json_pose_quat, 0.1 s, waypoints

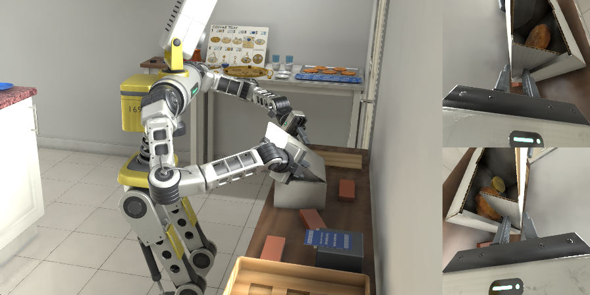R 484 -195 131, 47 76 -45, 44 24 87, 26. L 487 16 130, 46 -77 -45, -43 25 -87, 26. Base. Camera 448 -1672 732, -14 93 -35, 99 15 2
{"right": {"position": [0.484, -0.195, 0.131], "rotation": [0.081, 0.332, 0.785, 0.517], "gripper": 0.026}, "left": {"position": [0.487, 0.016, 0.130], "rotation": [0.078, -0.324, 0.787, -0.519], "gripper": 0.026}, "base": [0.000, 0.000, 0.000]}

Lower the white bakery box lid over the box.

{"right": {"position": [0.488, -0.204, 0.136], "rotation": [0.060, 0.349, 0.786, 0.507]}, "left": {"position": [0.489, 0.025, 0.137], "rotation": [0.056, -0.343, 0.787, -0.509]}}
